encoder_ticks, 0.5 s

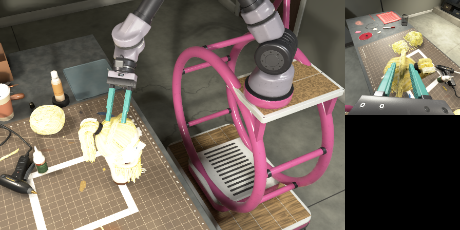R joints 140 32 47 114 -126 -31 -96, 252 -693 280, 59 -44 -67, -60 -80 0, 36. Camera 1085 -913 1070, -66 32 -68, 43 90 0
3639,2418,2586,3349,615,1691,953,36

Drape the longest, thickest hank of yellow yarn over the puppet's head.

3708,2343,2609,3346,627,1586,1019,62
